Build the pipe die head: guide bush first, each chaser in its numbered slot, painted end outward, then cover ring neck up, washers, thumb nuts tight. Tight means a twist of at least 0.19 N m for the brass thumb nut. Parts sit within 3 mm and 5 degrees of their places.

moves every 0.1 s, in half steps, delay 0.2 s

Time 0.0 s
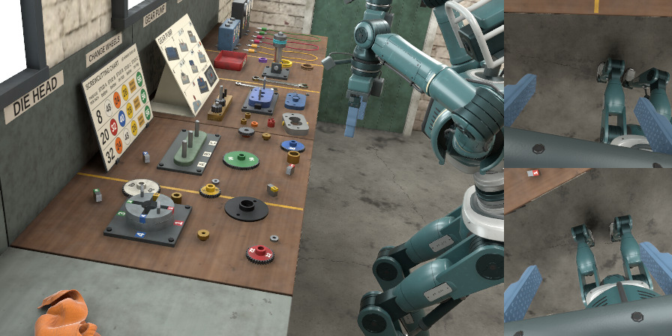C528 R587605627499600500535500594110e641565677 L570627554501600500534500594110e615592496

hold
B500501500
B501503498
B502507496
B504510495
B505514493
B506517491
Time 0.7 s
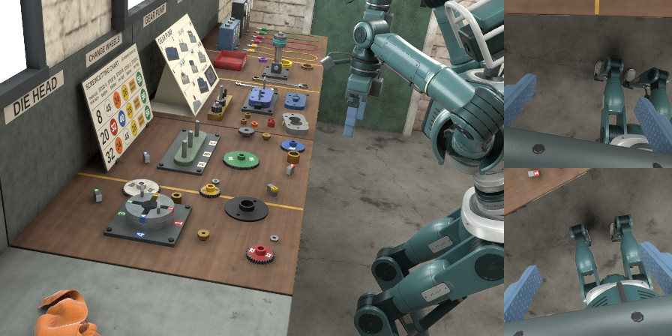C528 R586605627499600500536500593110e640565675 L568627553500600500535500594110e612592495

B506520489
B507523488
B508526487
B510529486
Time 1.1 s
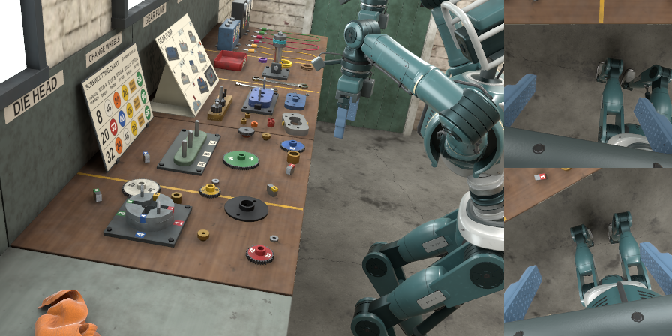C528 R582605623499600500539500592110e637565670 L562627550501600500538500593110e603592490

B511531484
B511534483
B511535482
B512536481
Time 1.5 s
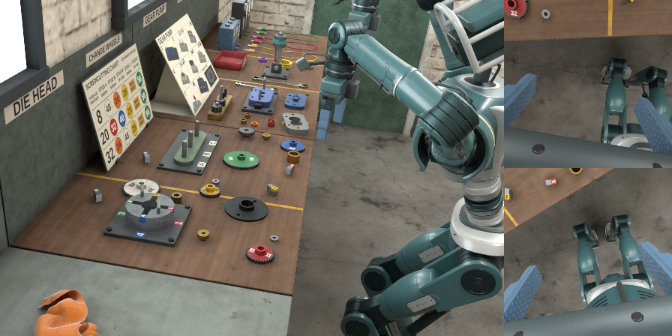C528 R574605617499600500542500591110e631565661 L551627545501600500542500591110e590591483

B513538480
B514539480
B514540479
B514540479
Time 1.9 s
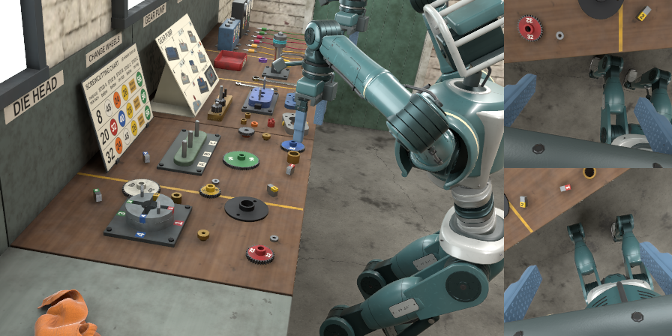C528 R564605610499600500547500588110e624565650 L538627539501600500547500589110e572591475

B514541479
B513540479
B513540479
B513539480
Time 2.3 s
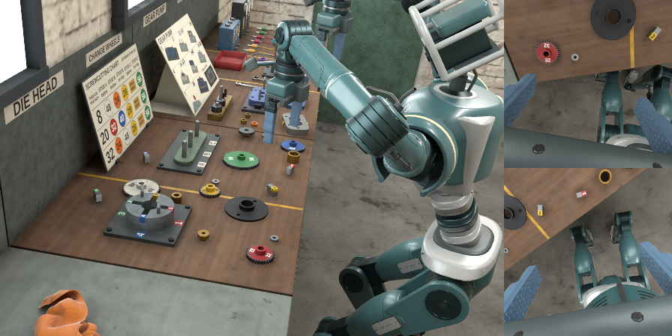C528 R555605603499600500552500585110e617565642 L524627534501600500551500586110e557591470

B513538481
B513537481
B512535482
B511533483
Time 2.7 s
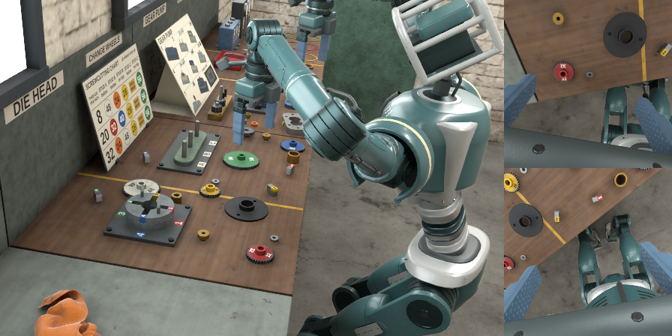C528 R542605596499600500558500582110e606565630 L507627529501600500557500582110e534591462

B510532483
B510530484
B509526486
B508523488
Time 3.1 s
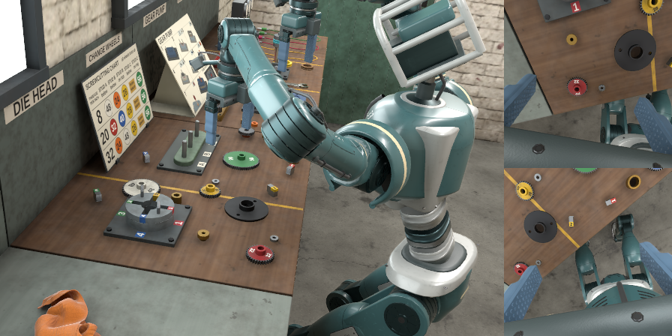C528 R533605592499600500562500579110e598565622 L494627527501600500561500579110e518591458

B506520490
B505518491
B505515493
B504511494
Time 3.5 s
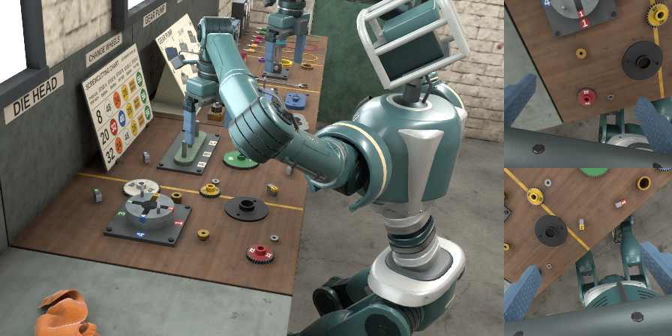C528 R527605589499600500564500577110e594565618 L486627525501600500563500577110e510592456

B503507496
B501504498
hold
hold
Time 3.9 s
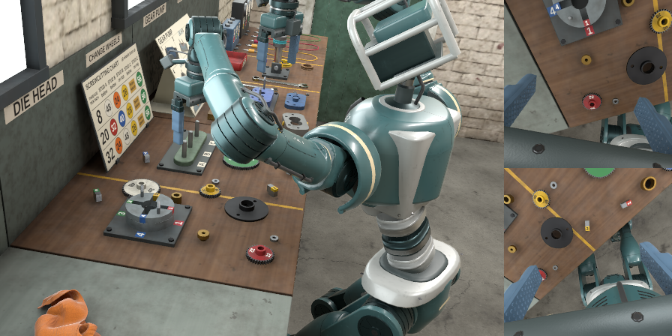C528 R523605587499600500566500576110e591565615 L481627525501600500565500576110e503592455

hold
hold
hold
hold
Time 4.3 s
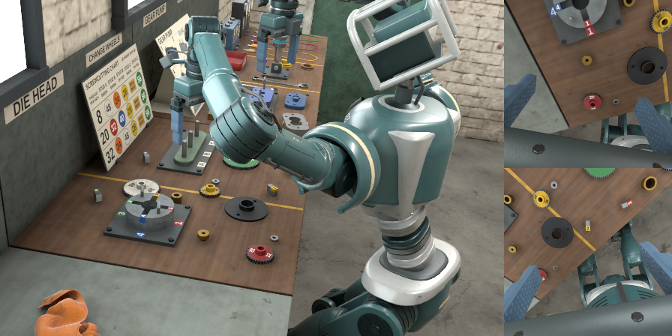C528 R523605587499600500566500576110e591565615 L481627524501600500565500576110e503592455

L499500498
L499500496502498499500
L495502491502496499500
L494504487504494499500e505510488
L493506483504492499500e509512482
L492508480506490498500e509518481
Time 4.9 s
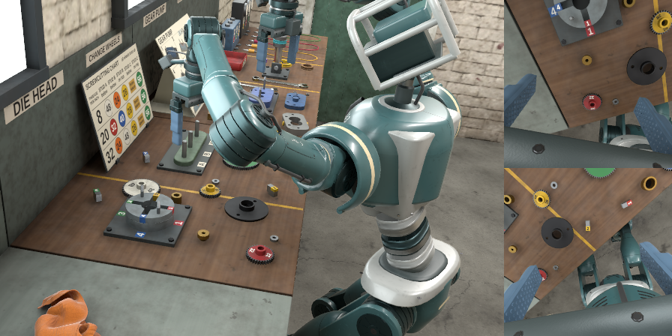C528 R523605587499600500566500576110e591565615 L480627523501600501563499577110e504593453

L489510478507488496500e506526477
L488512476509486495500e507530475
L488516476509486495500e507534475
L488520476509488495500e505540475
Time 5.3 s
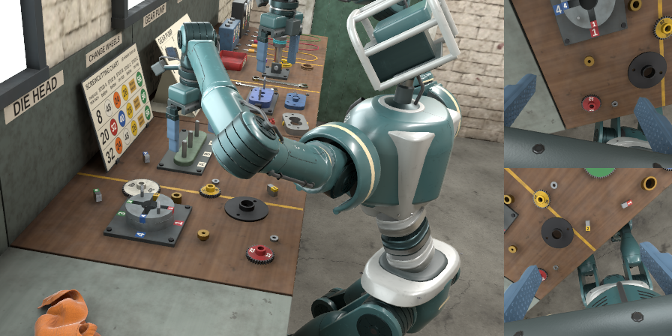C528 R523605587499600500566500576110e591565615 L478629519503600506557493582110e505598448

L490524480510488493500e501546477
L491526484512488492500e500548479
L493530490512490490500
L493532498510492491500
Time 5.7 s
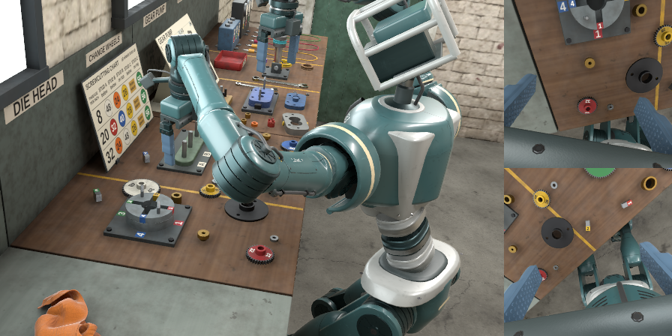C528 R523605587499600500566500576110e591565615 L476633514506599513549486586110e506605445

L495534506510494491500e486552496
L495534512510498491500e482554502
L498534521510500491500e474556510
L501532529508502491500e469550516
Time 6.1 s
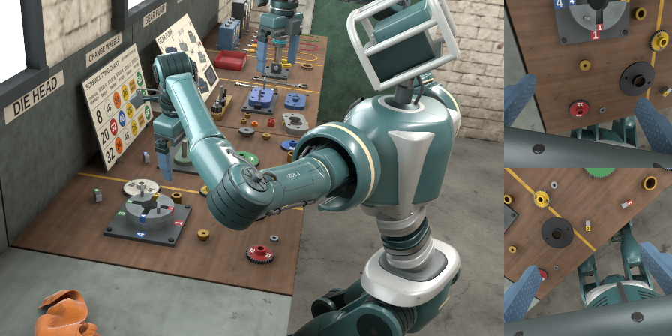C528 R523605587499600500566500576110e591565615 L475639513511597521542476587110e504616442

L503528537504506492500e467544523
L504524541502508493500e465538530
Re500500500 L506522546501510496500e463530535
L509516550499510498500e462522539
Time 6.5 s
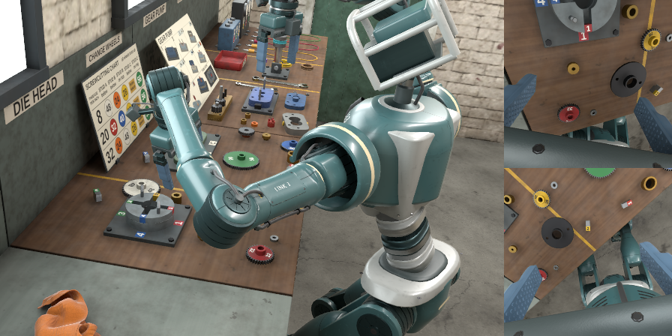C528 R523605587499600500566500576110e591565615 L475647520519595527542468585110e496628447

Re499500498 L510510553499512503500e461512543
Re499500498 L510510551495514504500e464502545
Re500502500 L508504548494514506500e466492544
Re500500500 L510500545492512507500e468486546
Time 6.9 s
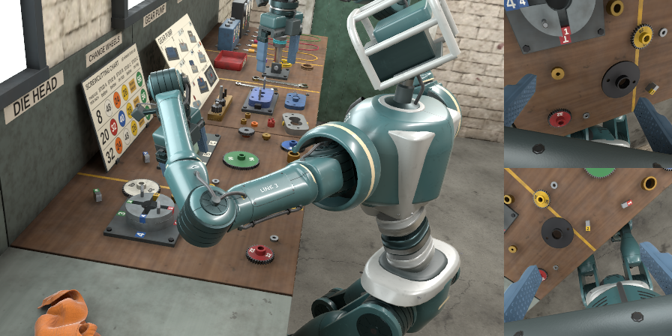C528 R523605587499600500566500576110e591565615 L476650530522594524548468581110e488631456

L509498541490510509500e474482544
L507498536491510511500e478476538
L507494529489510512500e482472535
L506492525489508512500e484468536
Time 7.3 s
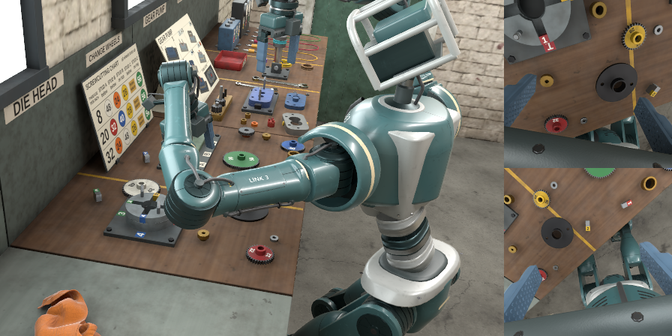C528 R523605587499600500566500576110e591565615 L478650539518597516557476579110e482627465

L503492522490506514500e488470529
L502492518491504513500e492468528
L500494515491502511500e494470523
L499494511491502511500e496472520
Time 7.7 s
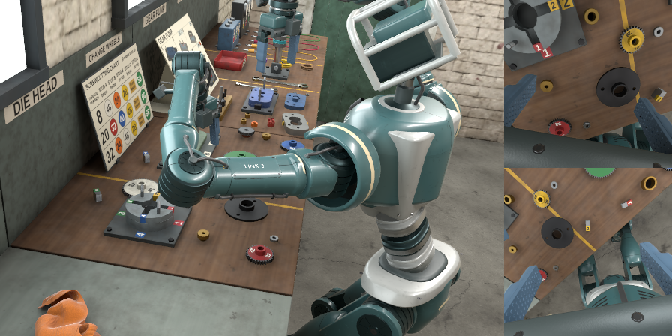C528 R523605587499600500566500576110e591565615 L479649545510599508563488577110e480621472

L498492507493502511500e498476515
L499494504494502508500e500478513
L499496504495502506500
L499496503497500505500
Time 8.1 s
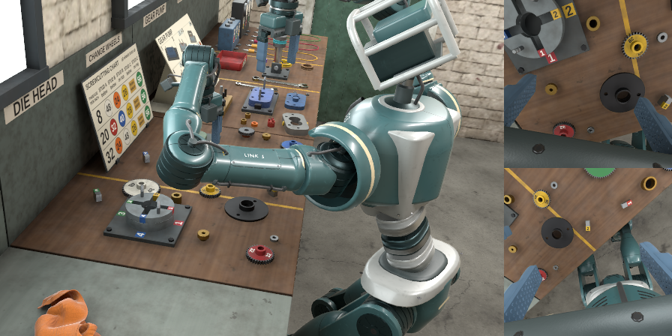C528 R523605587499600500566500576110e591565615 L479647547502600502565497576110e479616475

hold
hold
hold
R512508519500502500500 L500500500500500500460
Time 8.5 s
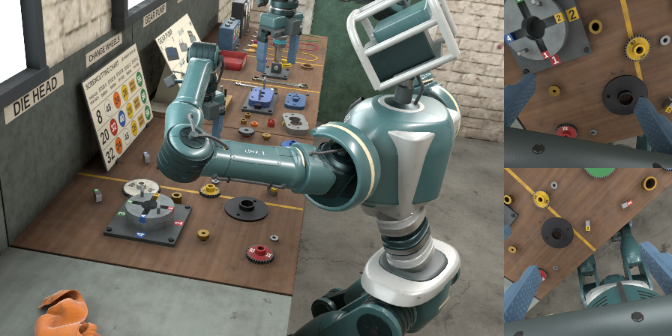C528 R523605587499600500566500576110e591565615 L479647547500600500565500576110e479615476

R525518540499504498500 L501502504500500500460
R540528567499508498500 L514504519500500500460
R548534581500510500500e559506561 L531508539499500498463
R553538590500510500500e568510563 L550512560e487480554
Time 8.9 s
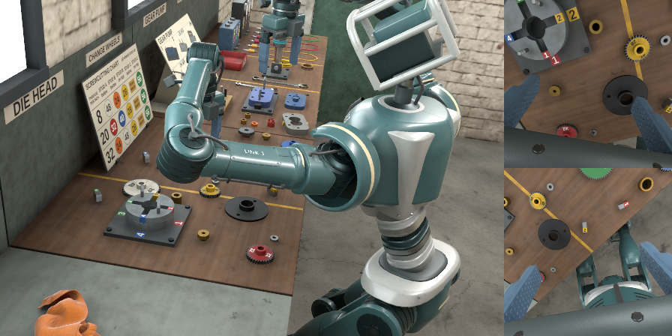C528 R526608593500600500567500574110e596566622 L479647548500600500565500576094e479614477

R556538592500508500500e566514559 L563516575e487476573
R554538592500510500500e566520557 L570518583e489476587
R553538590500510500500e565524553 L570518583e494480594
R553538590500510500500e563530549 L570518583e499482597
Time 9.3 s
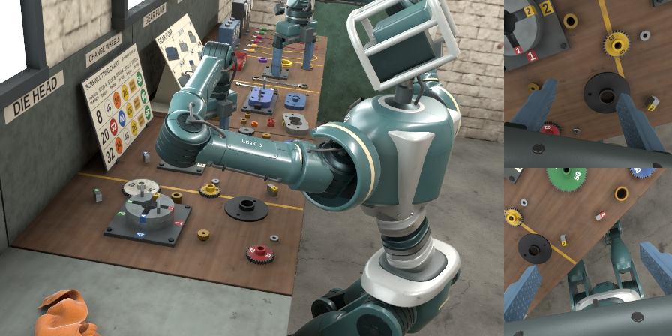C528 R537616611500600500572500569110e610569635 L490650561500600499565500576061e476610492

R555538590502510499500e562532546 L570518583e505486599
R553538590502510499500e561536542 L570520585e510488601
R553540590500508500500e558548547 L570518585e519490603
R554540592500508500500e557558549 L570518585e526492603
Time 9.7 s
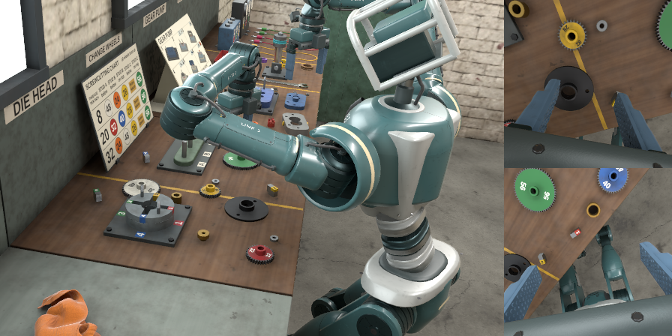C528 R547623628500600500576500565110e620574642 L503653576500600499565500576061e476607508

R554538592500510500500 L570518585e533496601
R553538590502510499500 L570518585e539500599
R553538588501510497500 L568518584e546502595
R553538588502510499500 L568520586503502501500
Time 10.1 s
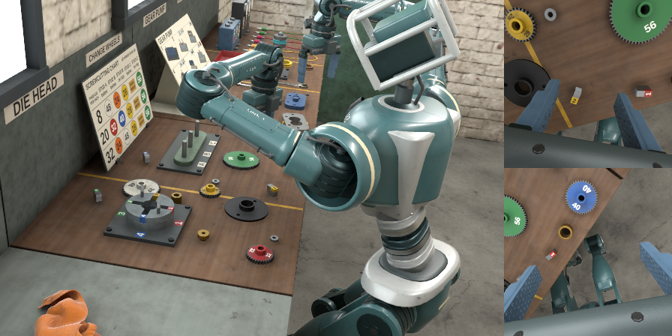C528 R560632649499600499581501559110e636587653 L519657597500600499565501576061e484605535

R553538590500510500500e545564524 L568524586
R553538590500510500500 L568526584502500499500
R554538592500510500500 L565532582
R549536585502508499500 L558540572
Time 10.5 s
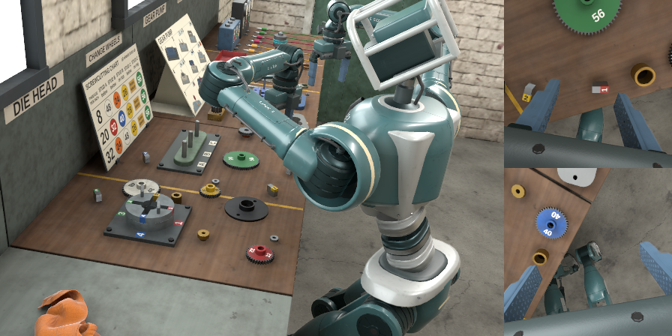C528 R571640668500600499585500553110e645599658 L534662615500600499565500576061e496608554

R544534574502508499500 L550546560
R532524555502506499500 L531542539
R520514538500504500500 L514534519
R510506518 L504518507
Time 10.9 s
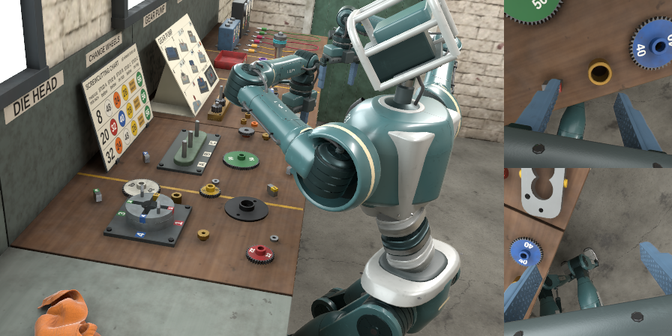C528 R580647683500600500588500548110e650605659 L544669628500600499565500576061e506612564

R504502505 L501506502
hold
hold
L494524500
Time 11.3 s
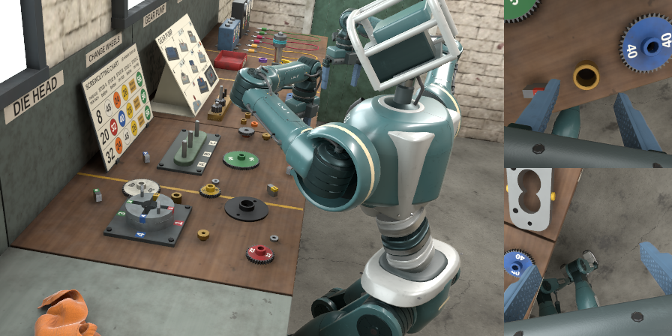C528 R583649688500600500589500546110e651607659 L546674630500600500565500576061e508615566

L490548501
L490564501
L494562502
L498552501
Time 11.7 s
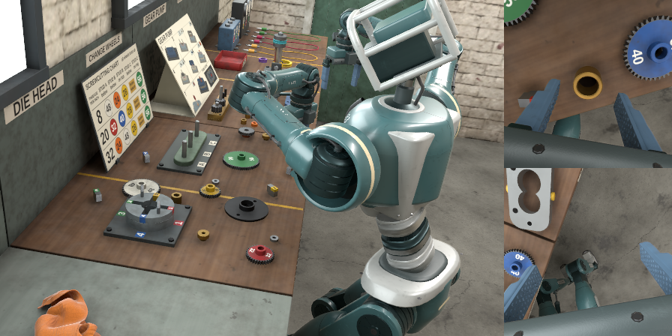C528 R583649688500600500589500546110e651607659 L545682630500600500565500576061e507619567

L500534500
L500516500
hold
hold
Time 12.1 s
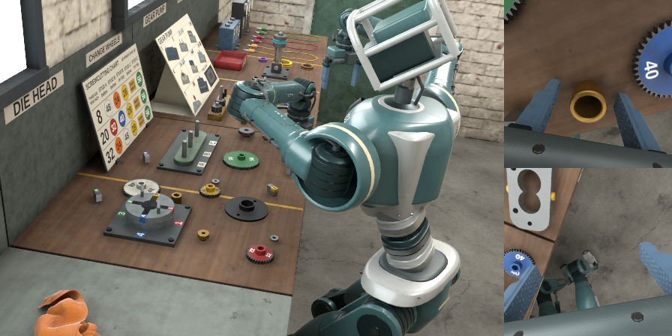C528 R583649688500600500589500546110e651607659 L545690630500600500565500576061e507623567

hold
L500486500
L498472501
L500462500
L500458500
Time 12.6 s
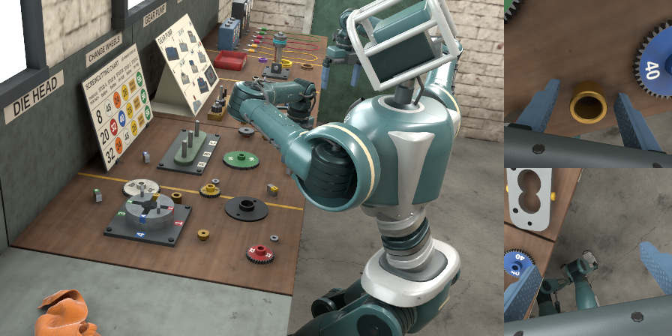C528 R583649688500600500589500546110e651607659 L545689630500600500565500576061e507622567

L501464502
L501476502
L500488500
hold
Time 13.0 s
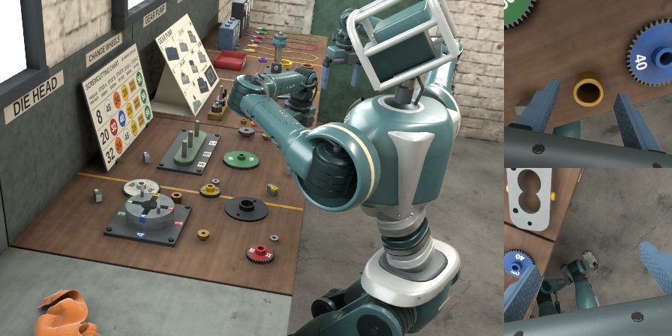C528 R583649688500600500589500546110e651607659 L545681631500600500565500576061e507618566

hold
hold
L504520499e503502503
L507536496
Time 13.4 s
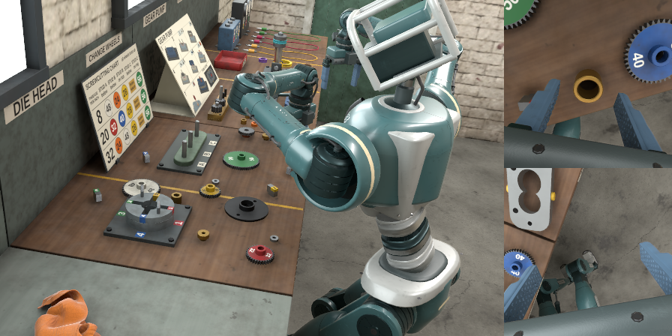C528 R583649688500600500589500546110e651607659 L545679631500600500565500576061e507618566

L508538498
L502530499
L500518500
hold
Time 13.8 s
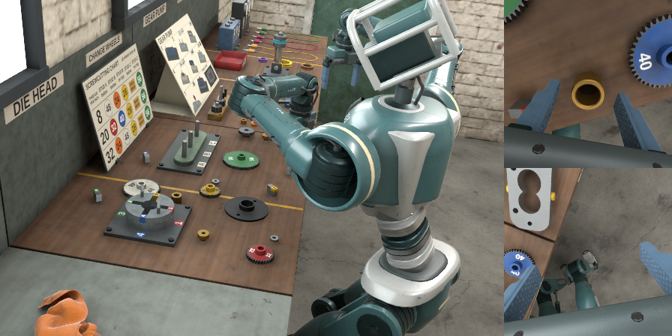C528 R583649688500600500589500546110e651607659 L546686630500600500565500576061e507619567

hold
L500500500500500500460
L500500500500500500460
L500500500500500500460
L500500500500500500460
